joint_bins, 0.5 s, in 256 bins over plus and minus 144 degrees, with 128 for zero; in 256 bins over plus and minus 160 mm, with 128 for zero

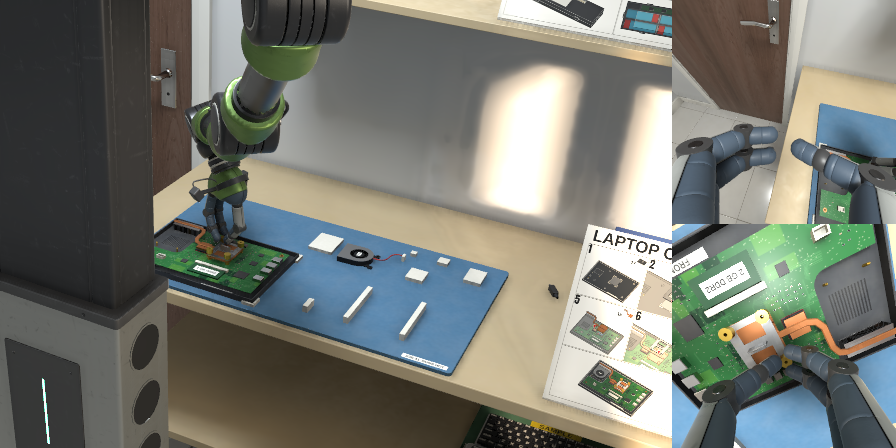R joints -41 37 37 -17 -107 -29, 495 109 897, 1 6 -100, 34 94 6, 2, tips 0 -11 145, 12 8 146, -12 8 147. L joints 42 -13 129 57 -96 58, 461 371 1118, 71 15 -68, 18 -98 -2, 12, tips 0 15 129, 12 -14 130, -12 -14 131. Torso joints 785. Base. Camera -996 -737 1854, 82 33 -47, 41 -91 7

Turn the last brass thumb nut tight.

133 125 133 157 131 177 0 128 128 128 128 128 128 128 128 128 128 128 128 128 128 128 25 128 128 128 128 128 128 128 128 128 128 128 128 128
